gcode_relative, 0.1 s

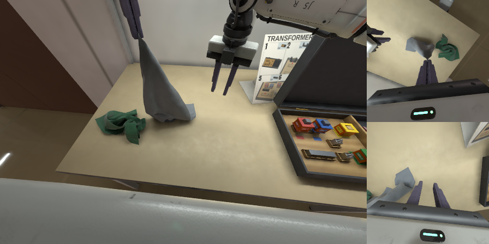R 531 -94 958, 0 0 -100, -36 -93 1, 36. L 500 164 1147, 0 0 -100, -59 81 0, 2. Base. Head 6 54. Camera 142 7 1268, 58 6 -81, 10 -100 0

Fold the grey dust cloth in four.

T1 G91 G1 X5.6 Y7.3 Z-5.9 A0.0 B-0.3 C-0.7 S36.0
T2 G91 G1 X-0.1 Y5.0 Z-6.5 A0.0 B0.0 C2.2 S0.0
